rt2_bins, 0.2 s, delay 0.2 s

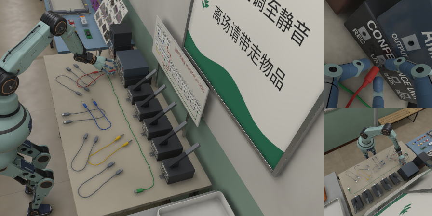R 600 303 48, 83 0 -56, 26 -88 40, 29, tips 0 -23 146, 18 11 146, -20 12 146. Base. Camera 128 -1348 1358, 34 64 -69, 93 -36 13

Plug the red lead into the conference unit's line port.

0 119 127 122 126 110 131 201 128 128 128 128 128 128 128 128 128 128 128 128
